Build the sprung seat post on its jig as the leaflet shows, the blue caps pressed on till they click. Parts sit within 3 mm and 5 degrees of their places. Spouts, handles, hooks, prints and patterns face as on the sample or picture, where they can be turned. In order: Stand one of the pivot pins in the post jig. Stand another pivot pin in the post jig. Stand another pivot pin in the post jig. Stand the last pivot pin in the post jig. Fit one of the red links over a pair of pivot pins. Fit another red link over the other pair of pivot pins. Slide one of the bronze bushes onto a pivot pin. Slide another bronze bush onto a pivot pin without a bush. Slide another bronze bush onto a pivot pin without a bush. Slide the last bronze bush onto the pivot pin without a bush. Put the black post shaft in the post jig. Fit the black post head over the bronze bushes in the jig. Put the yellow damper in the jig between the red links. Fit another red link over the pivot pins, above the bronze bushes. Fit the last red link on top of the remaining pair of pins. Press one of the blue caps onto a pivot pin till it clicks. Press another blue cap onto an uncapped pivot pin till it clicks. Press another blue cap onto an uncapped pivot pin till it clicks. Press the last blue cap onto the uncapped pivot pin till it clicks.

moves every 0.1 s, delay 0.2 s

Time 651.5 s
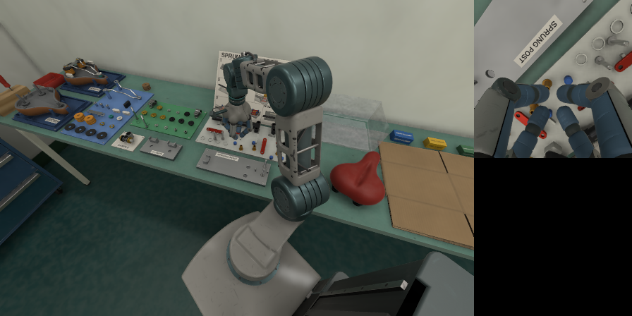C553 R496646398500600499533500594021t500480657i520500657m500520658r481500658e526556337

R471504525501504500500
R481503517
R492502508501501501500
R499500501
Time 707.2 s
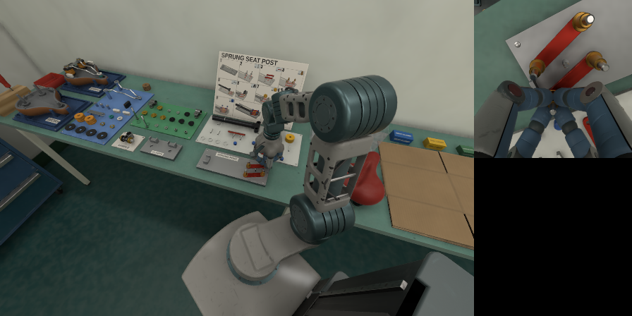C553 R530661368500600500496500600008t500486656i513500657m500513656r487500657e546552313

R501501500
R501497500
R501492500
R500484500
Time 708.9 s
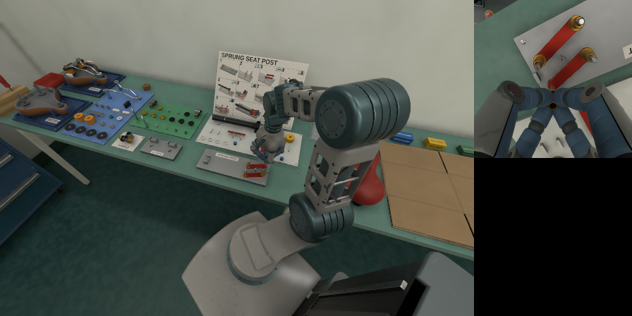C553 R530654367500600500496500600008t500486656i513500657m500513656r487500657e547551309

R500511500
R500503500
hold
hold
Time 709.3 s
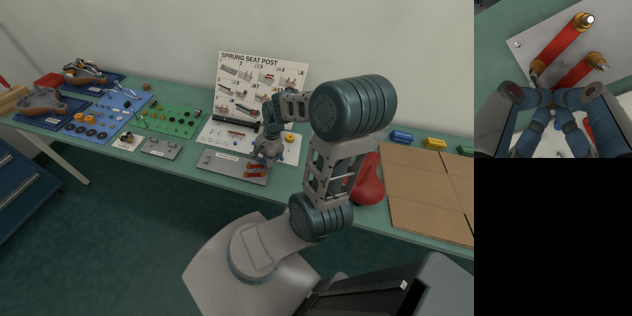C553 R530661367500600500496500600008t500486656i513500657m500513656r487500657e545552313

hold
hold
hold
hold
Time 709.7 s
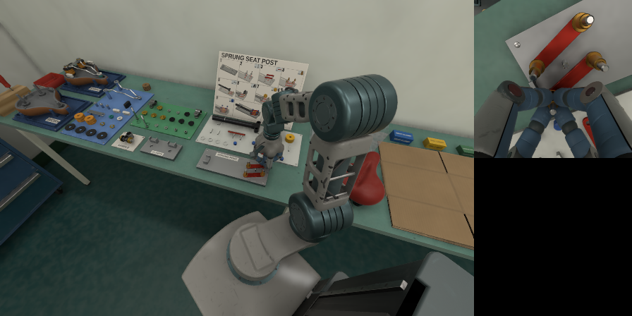C553 R530661367500600500496500600008t500486656i513500657m500513656r487500657e545552313

hold
R500500500
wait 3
R500500500
hold
hold
Rt500509495m501484491r516499491
Rt500507497i487500493m501489494r512500494
R500501500t500502499i496500498m500497498r503500498
Rt500499500i501500500m500501500r499500500
R501502500t500497500i503500500m500503500r497500500
Rt500495500i506500500m500505500r494500500
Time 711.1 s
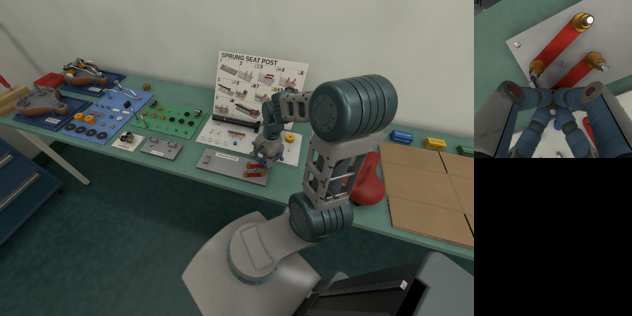C553 R530661367500600500496500600009t500486657i514500657m500514657r486500657e545552313

Rt500480500i520500500m500520500r480500500
Ri520500499r481500500
Ri514500500r486500500
Rt500496500m500506500
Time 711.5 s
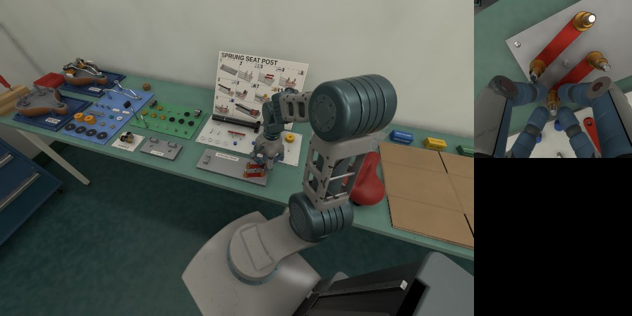C553 R530662367500600500496500600034t500473657i526500658m500525657r475500657e545552313

Rt500499501
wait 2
R500499500
hold
R499497501
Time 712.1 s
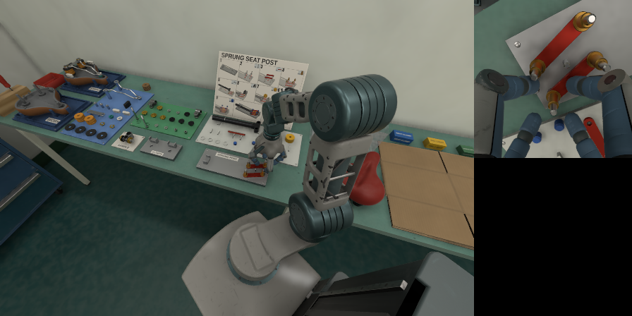C553 R530662367500600500496500600051t500465658i535500657m500535657r465500657e545552313

R498488503500498500500
R497478509500496500500
R492472521500493500500
R487472532500492500500
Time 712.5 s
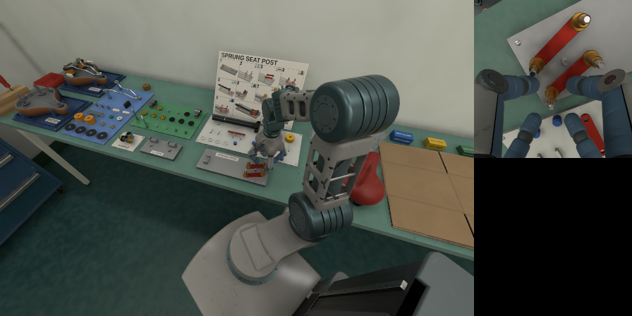C553 R530657369500600500494500600051t500465658i535500657m500535657r465500657e546551311

R483479540500492500500
R482486544500492500500
R481492547500492500500
R481496548500492500500
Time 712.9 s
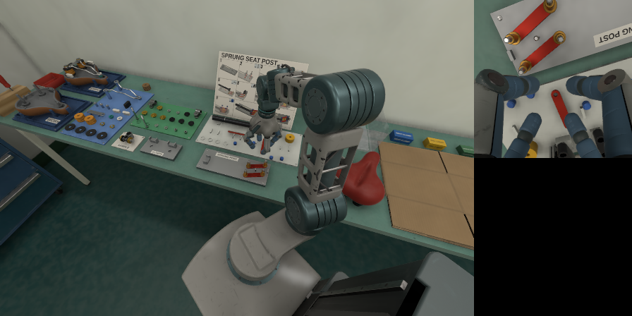C553 R523647385500600500482500598051t500465658i535500657m500535657r465500657e542553322

R481498547500492500500
R481500547501491500500
R481501547501491500500e483519539
R481501547501492500500e483522539
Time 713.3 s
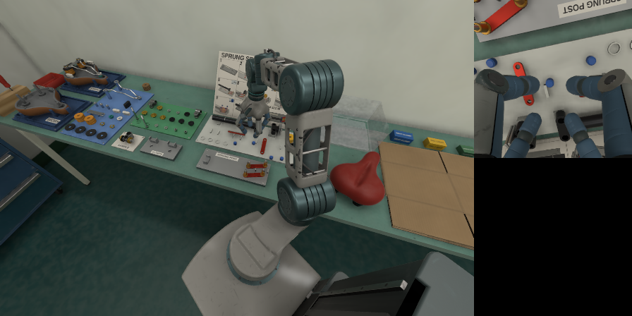C553 R515646405500600499470501595051t500465658i535500657m500535657r465500657e534558340

R481501547501492500500
R482502545501492500500
R485504537501493500500
R489504527501495500500
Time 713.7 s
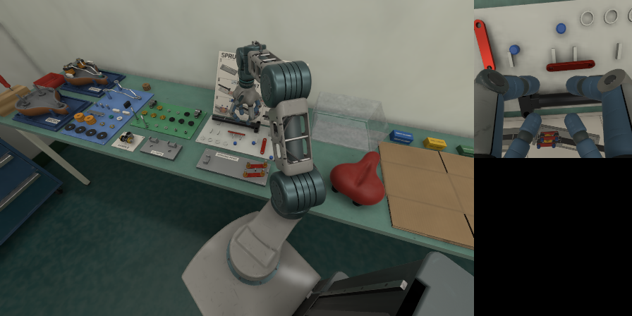C553 R508646422500600499459501591051t500465658i535500657m500535657r465500657e528565353

R494502514
hold
hold
hold
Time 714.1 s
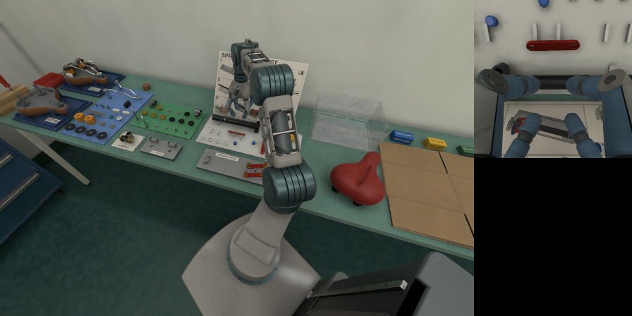C553 R505648432500600499454501589051t500465658i535500657m500535657r465500657e522572363

R500512500
R500525500
R500533500
R500534500501499500500
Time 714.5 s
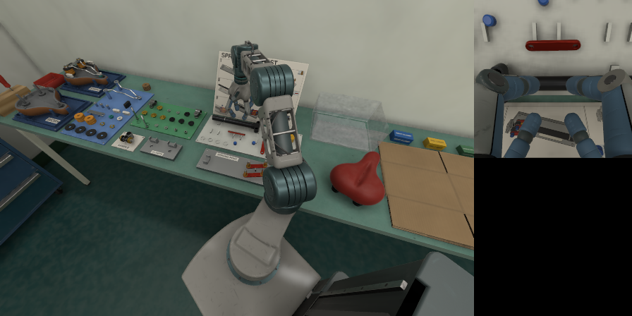C553 R505651432500600500454500589051t500465658i535500657m500535657r465500657e522572363

R501528499
R501518500
R500508500
hold
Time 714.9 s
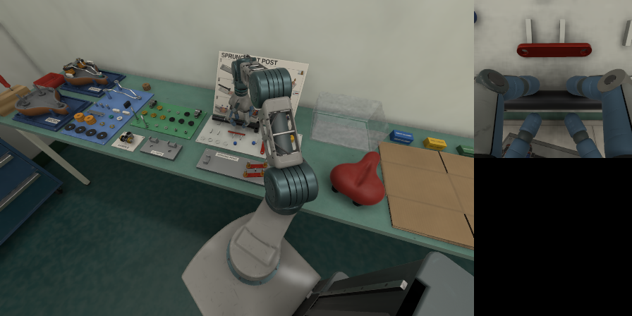C553 R505664432500600500453500588051t500465658i535500657m500535657r465500657e522576366

hold
R500500500
hold
Rt500506500i495500500m500496500r504500500
hold
Rt500506499i495500500r504500500
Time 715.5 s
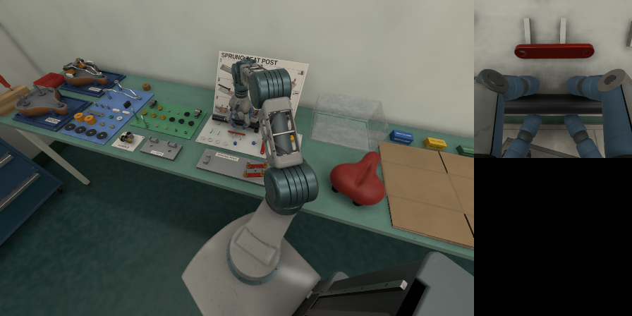C553 R505665432500600500453500588051t500465658i535500657m500535657r465500657e522576366

Rt500506499i495500500m500496500r504500500
Rt500505500i495500500r505500500
Rt500499500i495500500m500501500r499500500
Rt500502499i495500498m500495498r505500498
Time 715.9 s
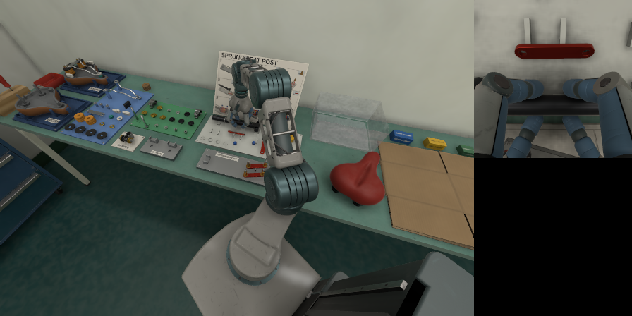C553 R505665432500600500453500589040t500472658i529500658m500531657r469500658e522576366

Rt500508496i488500494m500486495r514500494
Rt500514494i480500490m500478491r523500490
Rt500515494i479500490m500478491r523500490
Rm500479490
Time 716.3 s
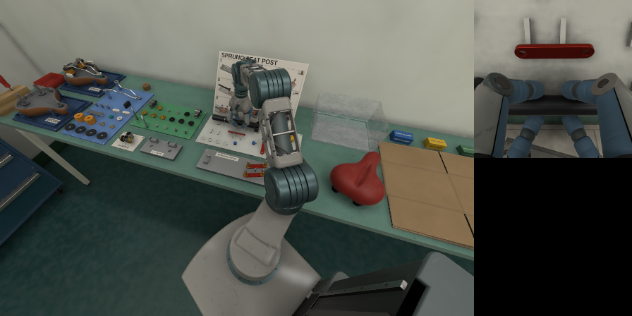C553 R505665432500600500453500588037t500473657i526500657m500529657r471500657e522576366

Rt500513494
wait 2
R499487495e503497494
R497475488
R494470474500501500500
R490474461
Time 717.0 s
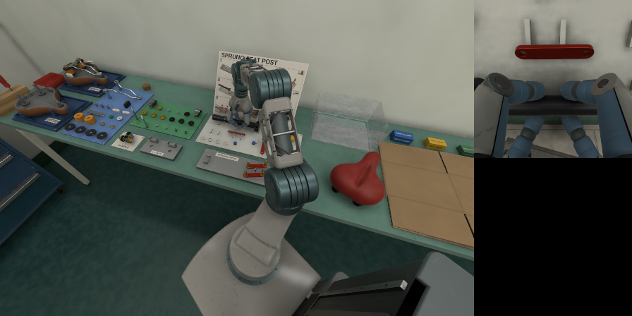C553 R504664431500600500453500588036t500474656i526500657m500529657r472500657e523576364

R489481452499500500500
R489488448
R488495447
R487497446
